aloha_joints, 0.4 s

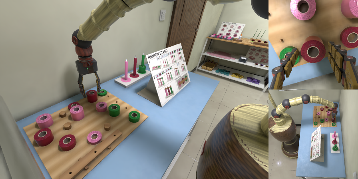R joints -4 53 20 51 0 55 27, 802 53 846, -1 0 -100, 39 92 -1, 70. Torso joints 244. Base. Camera 288 416 1262, 44 -70 -55, -83 -56 5
[-0.067, 0.928, 0.357, 0.895, -0.001, 0.962, 0.471, 0.53, 0.244, 0.000, 0.000, 0.000]

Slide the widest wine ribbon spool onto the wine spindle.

[-0.067, 0.925, 0.392, 0.873, -0.002, 0.944, 0.472, 0.36, 0.244, 0.000, 0.000, 0.000]
